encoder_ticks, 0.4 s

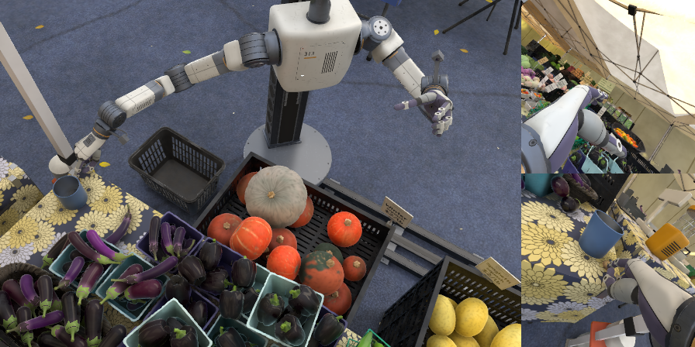R joints -34 46 67 82 40 -55 15, 228 -849 737, 13 -19 -97, 46 -86 23, 0, tips 33 78 94, 29 110 121, 6 40 64, -9 38 59, -22 37 54. L joints 62 29 -28 111 38 -36 97, 596 59 1227, 29 -95 10, -85 -30 -44, 96, tips 15 12 123, 21 -106 124, 4 -106 125, -13 -107 122, -28 -104 102. Torso joints 529. Base. Camera 1160 -525 2006, -52 17 -84, 25 97 5
1661,2569,2809,2976,2504,1426,2217,0,33,78,94,29,110,121,6,40,64,-9,38,59,-22,37,54,2753,2381,1734,3312,2477,1635,3154,96,15,12,123,21,-106,124,4,-106,125,-13,-107,122,-28,-104,102,529,0,0,2048

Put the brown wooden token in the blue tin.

1679,2555,2787,3041,2420,1337,2344,0,33,78,94,28,101,124,6,40,64,-9,38,59,-22,37,54,2755,2378,1733,3310,2476,1634,3154,96,15,12,123,21,-106,124,4,-106,125,-13,-107,122,-28,-104,102,528,0,0,2048
